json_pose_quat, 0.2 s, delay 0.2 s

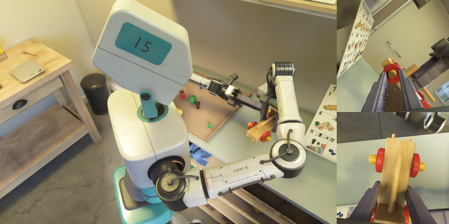R 505 -48 201, 1 0 -100, -26 97 0, 52. L 536 37 198, 42 -91 7, -48 -15 86, 26. Base. Camera -5 -581 987, 15 69 -70, 94 -32 -12
{"right": {"position": [0.505, -0.048, 0.201], "rotation": [0.004, -0.129, 0.992, 0.000], "gripper": 0.052}, "left": {"position": [0.536, 0.037, 0.198], "rotation": [0.649, 0.681, -0.032, 0.337], "gripper": 0.026}, "base": [0.000, 0.000, 0.000]}

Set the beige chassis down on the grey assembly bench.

{"right": {"position": [0.504, -0.046, 0.200], "rotation": [0.008, -0.116, 0.993, -0.002], "gripper": 0.042}, "left": {"position": [0.506, 0.128, 0.199], "rotation": [0.585, 0.741, -0.030, 0.327], "gripper": 0.074}}
